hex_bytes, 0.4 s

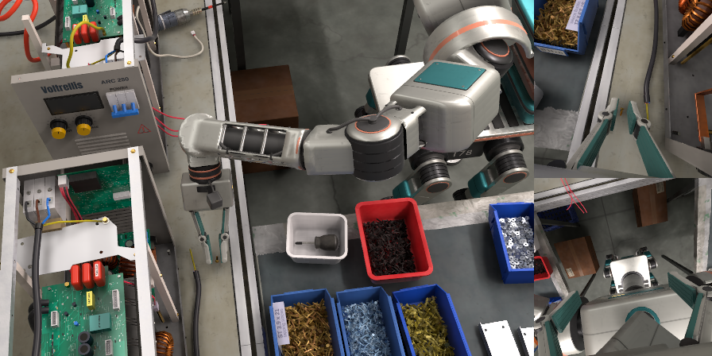R 142 783 1136, 7 100 1, -12 0 99, 144. L -151 1191 592, 5 85 -52, -100 0 -9, 18. Camera 1223, -3 84 55, 100 4 0

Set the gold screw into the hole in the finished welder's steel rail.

8007FF80080080080000284D7FF8258014DB7FFDFF
